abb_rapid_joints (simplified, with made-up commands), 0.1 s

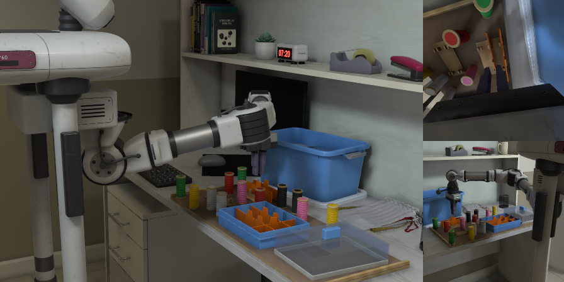R joints 23 102 -92 82 -79 90 -32, 799 184 100, 1 0 -100, 100 0 1, 13. Torso joints 523. Base. Camera -170 -1272 579, 47 86 -22, 88 -48 1
MoveAbsJ [22.9,101.8,-91.8,81.6,-78.8,89.7,-31.8], v10, fine, tool0;
g_MoveTo 12.6;
Set_torso [522.8];
Set_base [0.0,0.0,0.0];

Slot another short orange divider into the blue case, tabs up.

MoveAbsJ [23.1,100.6,-92.8,82.0,-79.8,88.4,-31.9], v100, fine, tool0;
